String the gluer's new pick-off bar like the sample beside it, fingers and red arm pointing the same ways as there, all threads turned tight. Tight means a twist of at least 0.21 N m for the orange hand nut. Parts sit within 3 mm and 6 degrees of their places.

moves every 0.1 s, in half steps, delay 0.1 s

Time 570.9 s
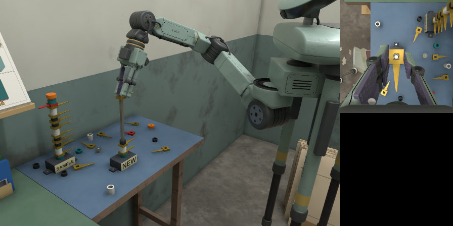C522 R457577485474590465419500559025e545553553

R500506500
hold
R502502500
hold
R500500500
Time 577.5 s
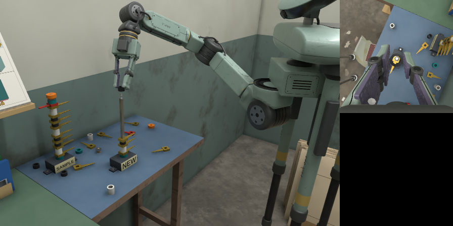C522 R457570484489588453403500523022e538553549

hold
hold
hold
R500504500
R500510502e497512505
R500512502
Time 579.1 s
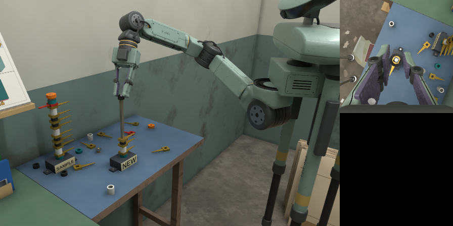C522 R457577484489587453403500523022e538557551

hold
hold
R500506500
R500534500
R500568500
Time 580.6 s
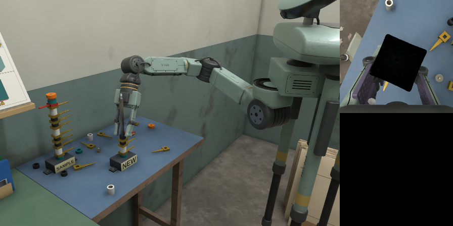C522 R457615484489587453403500523037e540575559

hold
hold
hold
R510488533
R521476563500498500500
R531480571500494502500
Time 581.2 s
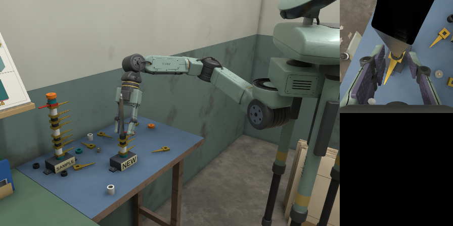C522 R458613489489587453403500523039e542575560

R540496565500488500500
R552516556502480500500
R567530550504470499500
R585540548506456499500
R595546546506446499500e546540520
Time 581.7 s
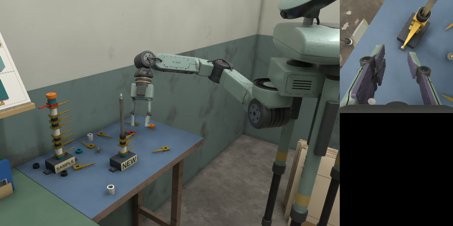C522 R473616505497588453400499504039e555578566

R595558539506440499500e541546517
R585566531504442499500e534546513
R560564519502456500500
R538556512502470500500
R517530504501486498500
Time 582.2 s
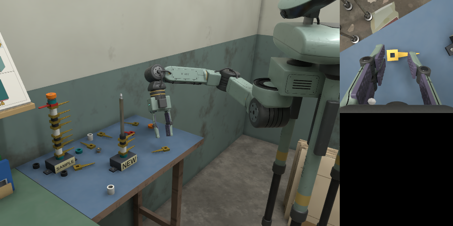C522 R494632514518590460409499458039e566590571

hold
R500500500
hold
R498504500
R498520499
R500538498
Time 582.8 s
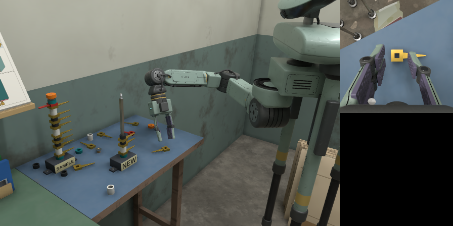C522 R495635514520590461411500455039e566592571

R500536500
R498526500
R500516500
R500508500500500502477
R500504500
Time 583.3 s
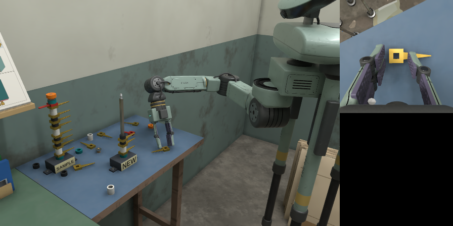C522 R495643514520590461411500455039e566596571

R500504500
hold
hold
hold
hold
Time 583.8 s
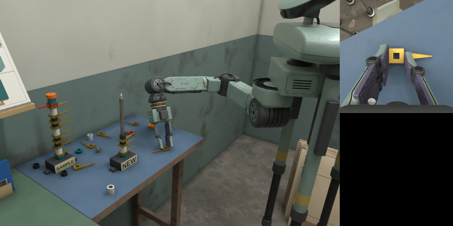C522 R495643514520590461411500455025e567596571

R499474496500482500500
R501450494500462500500
R500442490502442500500e443426483
R501444485500426500500e438384471
R501448485500416500500e439372459
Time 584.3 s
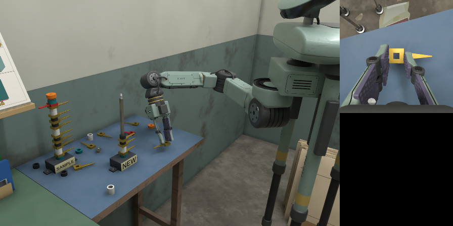C522 R495635513529590468426500433025e560588569

R499456486500416500500e441416458
R499458486500416500500e446446461
R499462486500418500500e456448461
R497460486500416500500e461460464
R496458484500416500500
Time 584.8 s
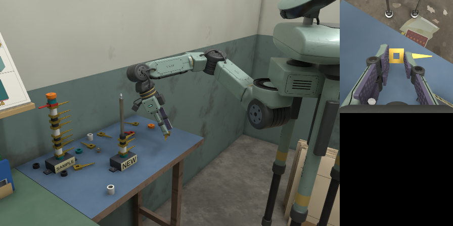C522 R495622509543590498497500400025e545564558

R494458483500416500500e473472471
R494458483500416500500e484454467
R492454481500416500500e490460474
R489450480500416500500
R487448480500418500500e496478484
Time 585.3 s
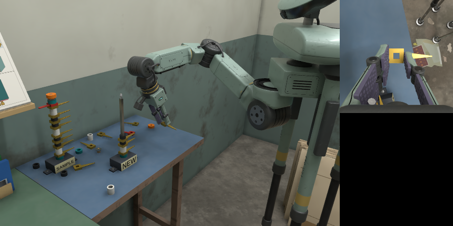C522 R493610504530590531571500429025e538555550

R487446478500418500500e503476487
R484438475500416498500e507474488
R479434472500420498500e508476490
R472428468500422500500e504478489
R465422465500426500500e499482488
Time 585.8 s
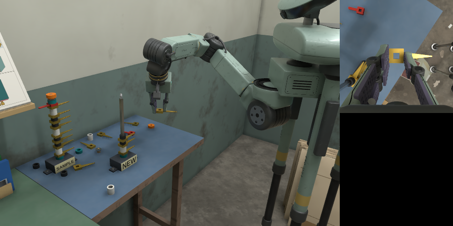C522 R489594497500590543600500501025e539548546

R454422463500428500500
R440424463502430500500
R422434465502436501500
R415446469500446502500
R420466474500458502500
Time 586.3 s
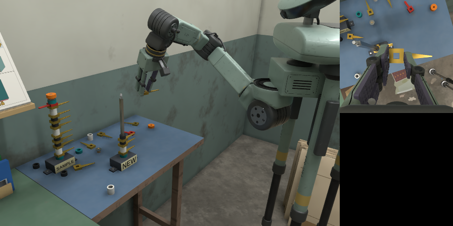C522 R474573487473590534578499563025e534546540

R429486480500468502500
R452508487500480502500
R474524494500490502500
R489520498
hold
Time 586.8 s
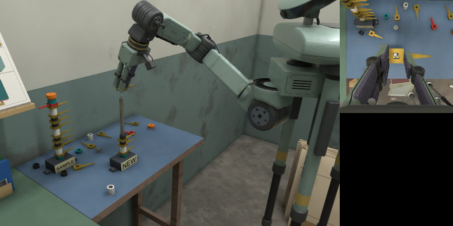C522 R459570482465590526559500581025e528548536

hold
hold
R500502500
R500506500
R500510500
R500510500
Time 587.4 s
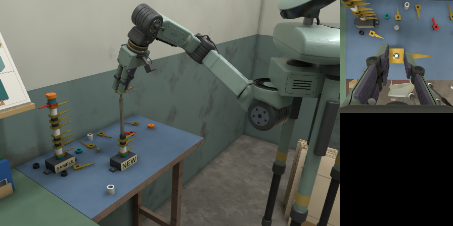C522 R458572482464590526559500581025e528549536

R500510500
R500512500
R500512500
R500510500
R500510500
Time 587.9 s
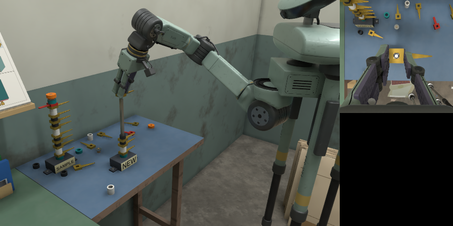C522 R458575482464590526559500581025e527550537

R500510500
R500508500
R500506500
R502504500
R500504500
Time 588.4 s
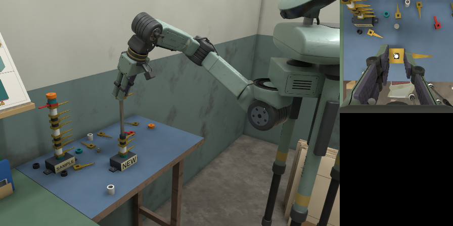C522 R458577482464590526559500581025e527551538

hold
R500502500
hold
hold
R500530500
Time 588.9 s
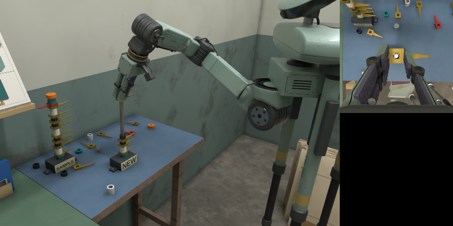C522 R458578483464590526559500581025e527551538

R500564498
R500594500
R500608500e491554523
R500604500
R500588500
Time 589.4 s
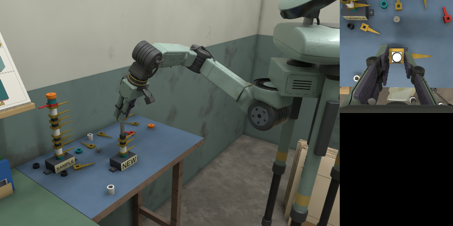C522 R458600482464590526559500581025e526560542

R502562500
R502532500500500500513
R502514500
hold
hold
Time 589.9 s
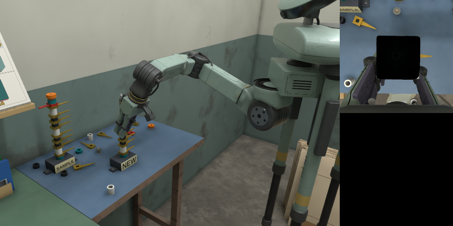C522 R458612482464590526559500581034e525567544

hold
hold
R516492480
R530486460
R525492447
R510504436
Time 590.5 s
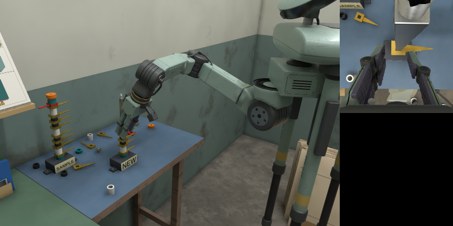C522 R462610478464590526559500581038e524565543

R493520419
R481532408e440514428
R471546404500500502500
R467556411501500504500
R470560423501500506500
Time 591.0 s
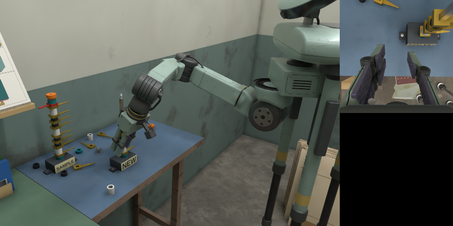C522 R459617456464589527559499581038e510566525

R473562437503500505500
R482556457
R491546478
R496526493499500502500
R498508499
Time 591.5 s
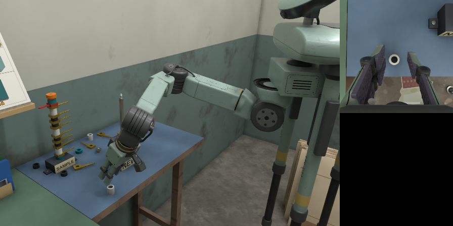C522 R453632441462588529560499580038e501573510

hold
hold
R500520500
R498540499
R498538499
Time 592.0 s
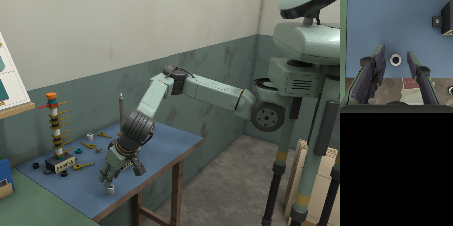C522 R453635441461587529560500580038e501574510

R500526500
R502514500
R500508500500500500475
R500504500
R500504500
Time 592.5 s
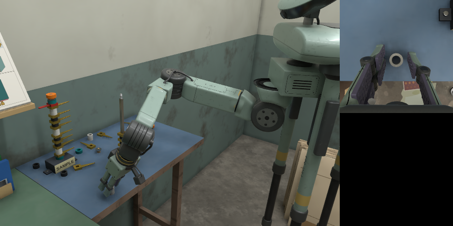C522 R453642441461587529560500580038e500577509

hold
hold
hold
hold
hold
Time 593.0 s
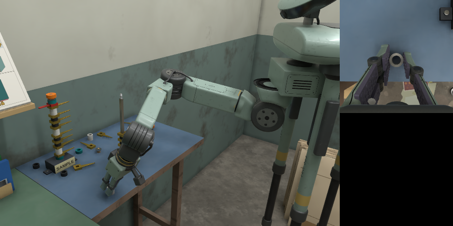C522 R453642441461587529560500580022e500577509

R499468502e503490505
R500432508e509474510
R501406520
R499396531
R497392538500500498500
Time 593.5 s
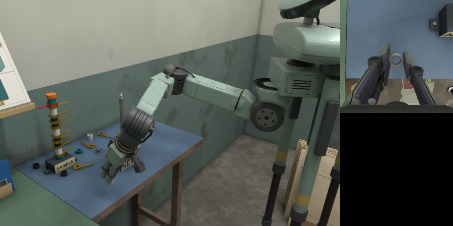C522 R453629443461587529559500580022e502572512

R498392544
R499394548
R499394549e531458528
R502396551e531462526
R502400553e533462525
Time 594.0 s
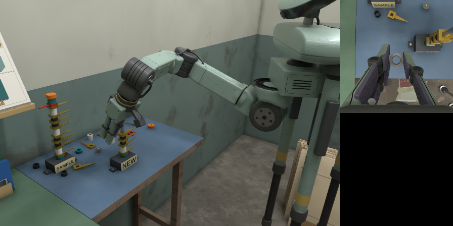C522 R452599455461588528559500581022e511558520

R505402558
R509404564
R510414570502500501500
R513430571
R513456563
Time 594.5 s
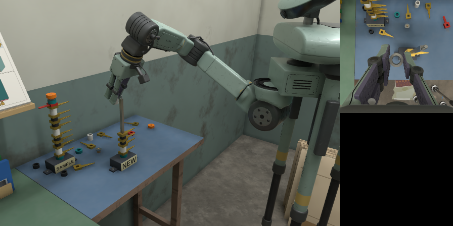C522 R454573471461588528559500581022e521548528

R510480551
R506508534
R504524518
R501518506
R500506502
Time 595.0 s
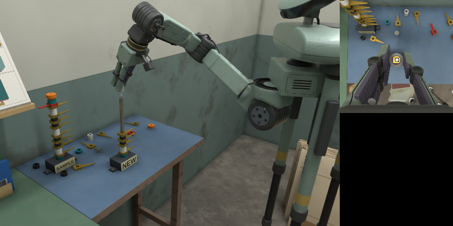C522 R457570483461587529559500581022e528548536

hold
hold
hold
R500504498
R500508498
R500510500
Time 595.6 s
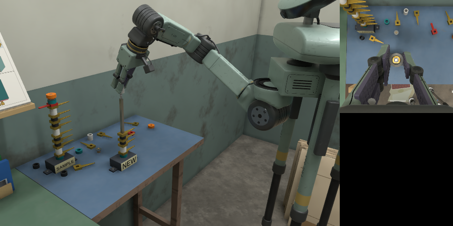C522 R457571483461587529559500580022e528548536

R500510500
R500512500
R500512500
R500510500
R500510500
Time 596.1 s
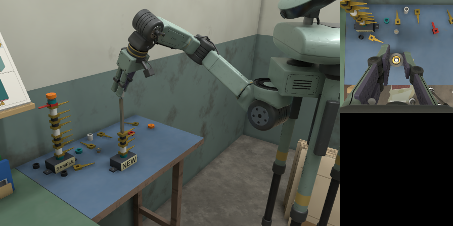C522 R457574483461587529559500581022e527550537

R500512500e495512503
R500510500
R500506500
R500504500
R500506500
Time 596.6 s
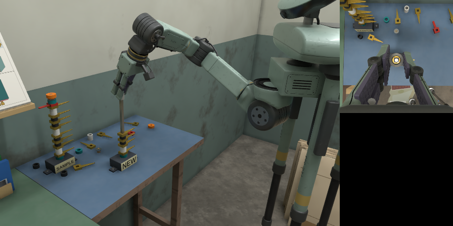C522 R457576483461587529559500580022e527552538

hold
R500502500
hold
hold
R500528500
R500560500
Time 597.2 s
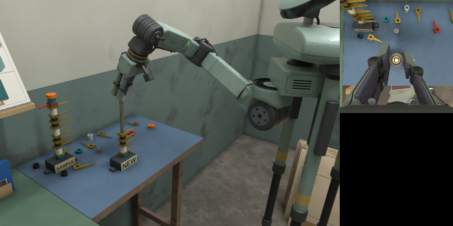C522 R457578483461587529559500580022e527552538

R498588500
R500602500
R502600500
R500582500e493544516
R500554500
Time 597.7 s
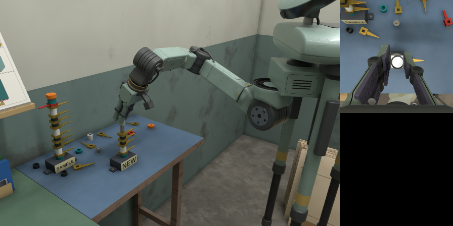C522 R457603483461587529559500580022e525561543

R500530498500500500517
R502514500500500500500
hold
hold
hold
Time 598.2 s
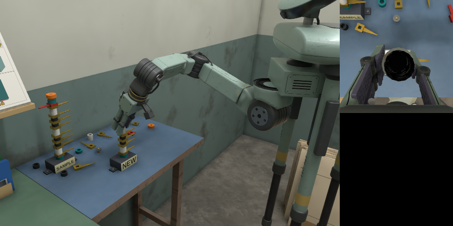C522 R457609483461587529559500581039e524566544

hold
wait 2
R525486486
R551476472
R564474477
R566480493
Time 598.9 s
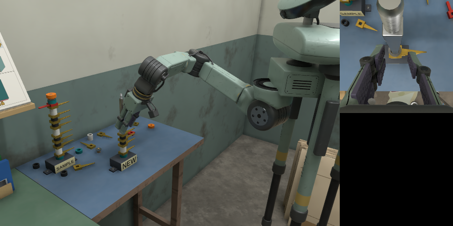C522 R462606480461587529559500580039e525564544

R560494519
R551508543500502500500e555492543
R542520574e582494559
R535528597500500498500e596516568
R517534609497500497500e594542566
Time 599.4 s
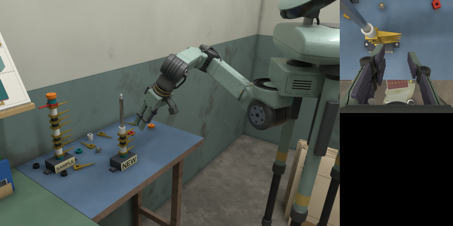C522 R478606488460587529560500580039e538561553

R495536610497498495500
R470538608496496493500
R448536601496496493500
R428534589497494495500
R416534579497494495500
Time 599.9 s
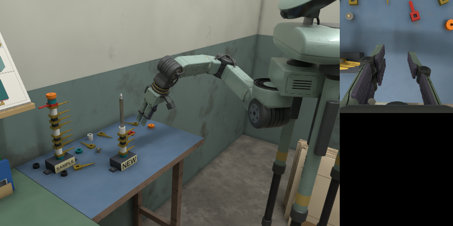C522 R474616518464590525558500582039e558574566

R405534567499494496500
R396534557500494500500e449526485
R390532546500492502500e440528479
R385532537503492503500e430526471
R389532526503494505500
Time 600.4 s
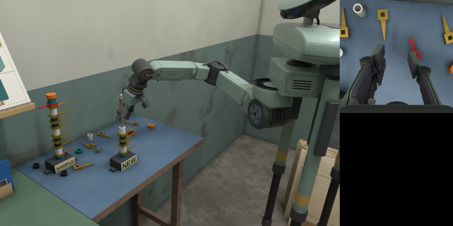C522 R448625536466592521552500585039e548581564

R402530519503496505500
R427530511503496505500
R454528505
R477518499
hold
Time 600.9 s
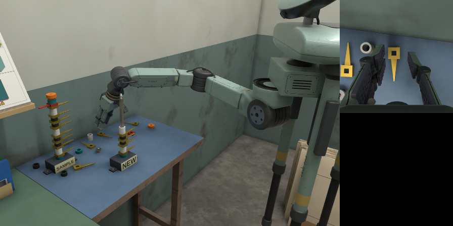C522 R425634542463590521549500587039e534586557

hold
hold
hold
hold
R500518498
R498538499
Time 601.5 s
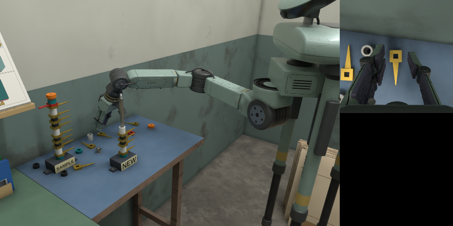C522 R424635541462590521549500587039e533587556

R498538499
R500526498
R501514498
R500508500500500500477
R500506500
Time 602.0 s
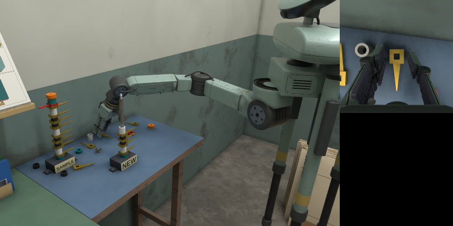C522 R424642541462590521549500587039e533590556

R500504500
hold
hold
hold
hold
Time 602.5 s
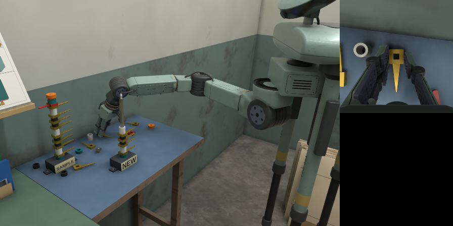C522 R424643541462590521549500587025e533591556

hold
R510482500500512500500
R524462498500530500500
R540454497500552500500e495476495
R553458498500572500500e489474490
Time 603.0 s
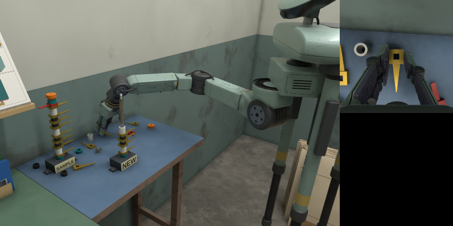C522 R427639541464590525558500582025e533588556

R561464496500580498500e484470485
R564468493500584498500e481468482
R564470493500584498500e482444477
R564470493500584498500e487412470
R564466493500588498500e491424471
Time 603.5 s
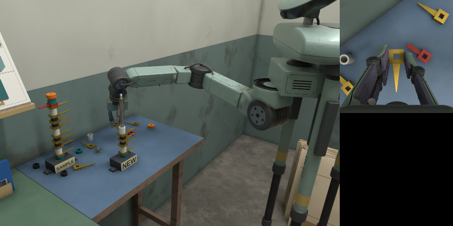C522 R443629540490590542598501522025e530578553

R564466491500588498500e494444475
R559468490500586498500e495456479
R557466489500584498500e499472488
R556462485498588500500e503482495
R554460483498588500500e511466493
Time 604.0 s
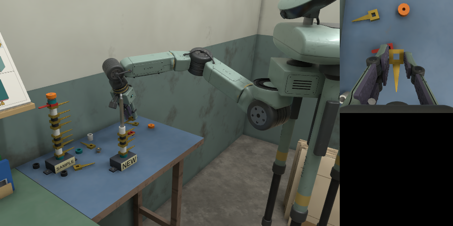C522 R460620537524590536583500445025e529563547

R549458482500586498500e515462494
R543454480500584498500e521472501
R538450477498586499500e526476506
R531446474498586499500e529478508
R521438468500586500500e527480508
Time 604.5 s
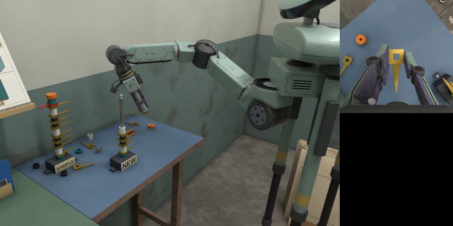C522 R472608532542590507517500401025e534555547

R512434462500584500500
R503436458498582499500
R495436452498584499500e526480506
R488442449500582498500e522500515
R483446446500582500500e521512520
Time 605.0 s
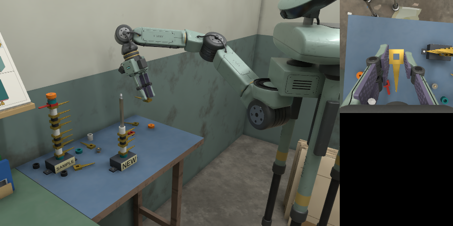C522 R475591521535590474440500420025e542548549

R476448440498584500500e519516520
R473450438498582500500e513520520
R470452435498580499500e504522516
R467456436498580499500e502512508
R462458433500582500500e494510501
